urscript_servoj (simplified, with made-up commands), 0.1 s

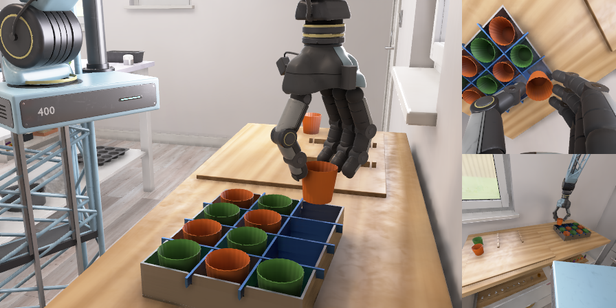R joints -21 34 -16 101 14 47 -74, 724 118 134, 0 2 -100, 30 95 3, 49, tips 0 -36 176, 30 33 178, 0 36 178, -30 33 178. Torso joints 544. Camera 1111 -466 356, -67 68 -29, 71 70 0
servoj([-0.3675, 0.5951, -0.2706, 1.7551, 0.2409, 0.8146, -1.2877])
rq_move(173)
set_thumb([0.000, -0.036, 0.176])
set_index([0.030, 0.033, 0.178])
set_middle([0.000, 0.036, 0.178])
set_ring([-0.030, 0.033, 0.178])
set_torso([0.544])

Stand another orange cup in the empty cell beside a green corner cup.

servoj([-0.2901, 0.6183, -0.2810, 1.7169, 0.2523, 0.8338, -1.3313])
rq_move(197)
set_thumb([0.000, -0.033, 0.175])
set_index([0.030, 0.032, 0.178])
set_middle([0.000, 0.032, 0.178])
